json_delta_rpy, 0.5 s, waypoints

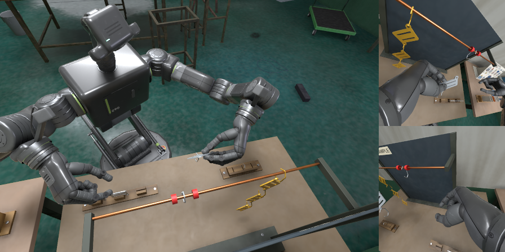R 473 -224 324, 34 62 -71, 87 -49 0, 10, tips 15 29 124, 16 64 125, 7 44 74, -10 40 66, -21 39 59. L 582 15 336, -48 -80 -36, -86 34 37, 0, tips 14 -40 124, 20 -54 125, 3 -53 126, -13 -48 122, -27 -49 110. Base. Camera 712 -201 778, -42 44 -80, 69 72 4

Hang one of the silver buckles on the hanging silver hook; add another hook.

{"right": {"position": {"x": 0.1, "y": -0.4, "z": 0.0}, "grip": 0.11, "thumb": {"thumb_x": 0.0, "thumb_y": 0.2, "thumb_z": -0.1}, "index": {"index_x": -0.2, "index_y": 0.3, "index_z": 0.0}, "middle": {"middle_x": 0.0, "middle_y": -0.1, "middle_z": 0.0}, "ring": {"ring_x": 0.0, "ring_y": 0.0, "ring_z": 0.1}, "little": {"little_x": 0.3, "little_y": 0.0, "little_z": 0.1}}, "left": {"position": {"x": 12.4, "y": -83.1, "z": 26.8}, "rotation": {"roll": -1.3, "pitch": 13.7, "yaw": 4.9}, "thumb": {"thumb_x": 0.3, "thumb_y": -8.8, "thumb_z": -2.9}, "index": {"index_x": -0.2, "index_y": 5.6, "index_z": -1.9}, "middle": {"middle_x": 0.4, "middle_y": 3.7, "middle_z": -1.7}, "ring": {"ring_x": 0.0, "ring_y": -0.6, "ring_z": 0.0}, "little": {"little_x": 0.1, "little_y": 0.0, "little_z": 0.0}}, "base": {"forward": 0.0, "left": 0.2, "turn_left": 0.0}}
